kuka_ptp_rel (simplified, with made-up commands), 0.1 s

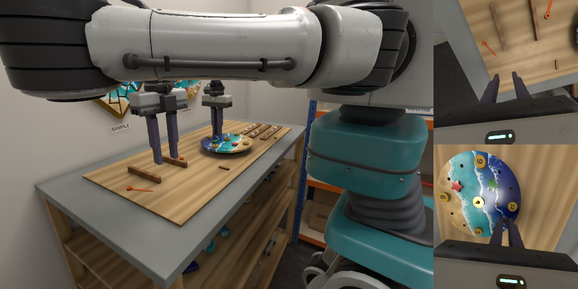R joints 87 13 -91 55 -92 86 -57, 594 -109 57, 1 0 -100, 99 15 1, 14. L joints 92 62 -87 112 93 -94 -130, 419 285 121, 0 0 -100, -2 -100 0, 37. Torso joints 375. Base. Camera -15 566 334, 63 -69 -35, -75 -67 -2

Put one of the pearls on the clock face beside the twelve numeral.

R: GRIP(23.6)
